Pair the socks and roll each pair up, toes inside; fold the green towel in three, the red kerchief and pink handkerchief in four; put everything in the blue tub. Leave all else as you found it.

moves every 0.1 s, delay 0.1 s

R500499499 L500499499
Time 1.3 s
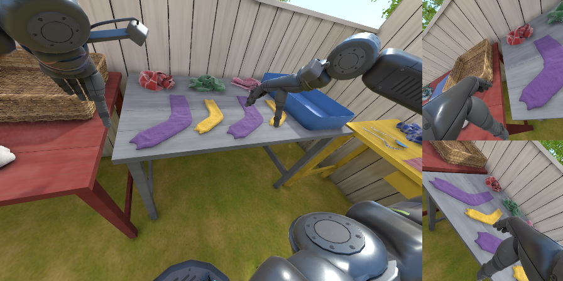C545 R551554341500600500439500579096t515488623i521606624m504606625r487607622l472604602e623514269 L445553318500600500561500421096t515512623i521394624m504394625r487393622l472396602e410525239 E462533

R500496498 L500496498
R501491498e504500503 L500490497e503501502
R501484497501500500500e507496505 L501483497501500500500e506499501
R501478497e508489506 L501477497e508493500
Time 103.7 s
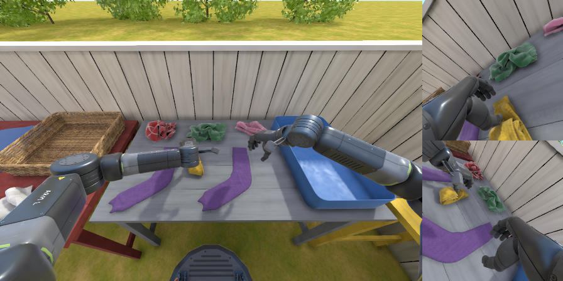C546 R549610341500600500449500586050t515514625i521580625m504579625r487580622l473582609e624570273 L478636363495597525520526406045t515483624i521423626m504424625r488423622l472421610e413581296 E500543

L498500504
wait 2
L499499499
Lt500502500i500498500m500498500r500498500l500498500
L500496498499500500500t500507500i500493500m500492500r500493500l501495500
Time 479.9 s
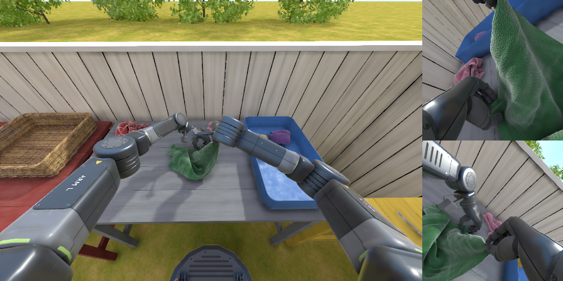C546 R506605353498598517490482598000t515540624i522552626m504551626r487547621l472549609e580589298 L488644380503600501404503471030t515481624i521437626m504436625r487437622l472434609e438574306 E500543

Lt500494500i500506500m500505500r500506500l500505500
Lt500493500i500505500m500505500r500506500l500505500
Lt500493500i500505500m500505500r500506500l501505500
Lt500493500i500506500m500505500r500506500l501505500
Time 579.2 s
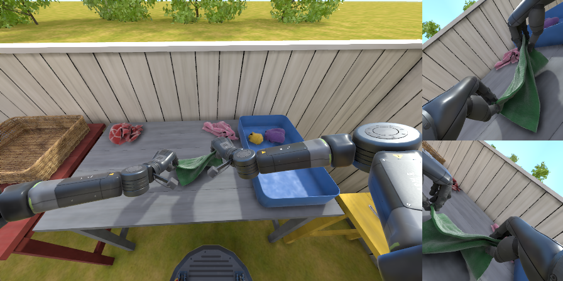C546 R505619348481591538459458581003t515535625i521553626m502554627r488547622l473549609e598557301 L462627336509594534476535410000t517463625i521447626m505450626r488453622l473451609e379574269 E500543

L503513497502500500500
L502506498
hold
hold
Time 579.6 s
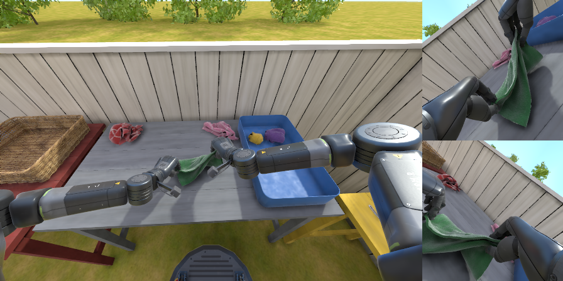C546 R505618348481591538459458581003t515535625i521553626m502554627r488547622l473549609e598557301 L463633335510593537476538411000t517463625i521447626m505450626r488453622l473451609e380578268 E500543

hold
L502500497500499500500
L503502495500497499500
L505504493501495499500
L506504492501493500500
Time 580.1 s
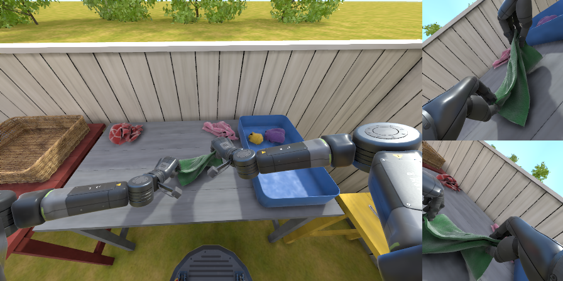C546 R505619348481591538459458581003t515535625i521553626m502554627r488547622l473549609e598557301 L464634334510593537478538410000t517463625i521447626m505450626r488453622l473451609e381579268 E500543

L508506490501492500500
L508506490501492500500
L507506490501491500500
L506505491501490500500e514515506
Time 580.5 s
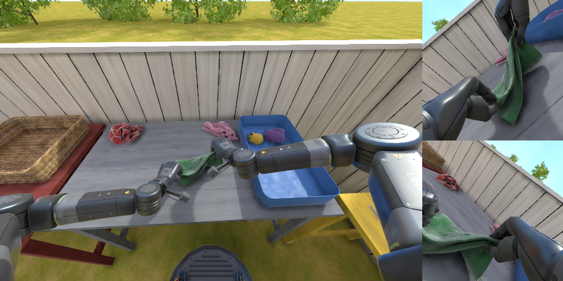C546 R505619348481591538459458581003t515535625i521553626m502554627r488547622l473549609e598557301 L466637331506592539488539409000t517463625i521447626m505450626r488453622l473451609e385586269 E500543

L505505493501492500500e513512506
L504504495501494500500
hold
L501499498
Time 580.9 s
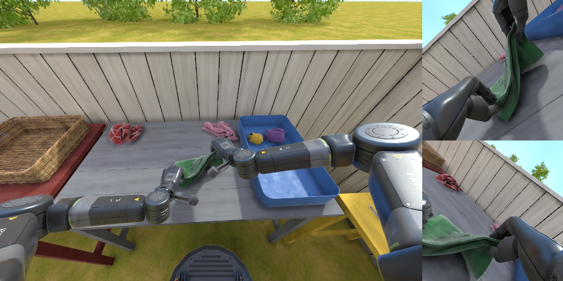C546 R505619348481591538459458581003t515535625i521553626m502554627r488547622l473549609e598557301 L468639328502591540499540409000t517463625i521447626m505450626r488453622l473451609e390591271 E500543

hold
hold
L500499498t503465482i498523489m500510494
L500498496t501477489i499513494m499501497r499493501l499494501
L500497495t499500498i500493500m499485501r499484501l497480501
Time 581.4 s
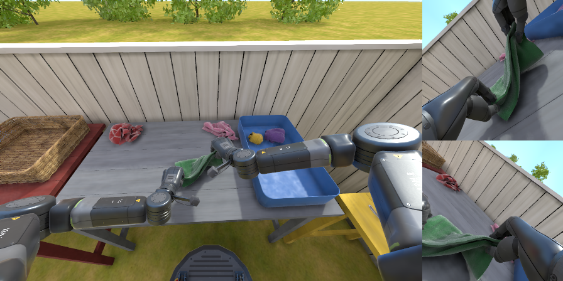C546 R505619348481591538459458581003t515535625i521553626m502554627r488547622l473549609e598557301 L468639328501591541499541409000t517463625i521447626m505450625r488452622l473451609e390592271 E500543

L501497495t498518500i500481500m499481500r499471502l499473500
L501497496t498522501i499477499m500477500r500479500l501480499
L500497496t499521501i499480499r501490498l502490499
L500497495t500509500i500491499m500492500r501496498l501494499
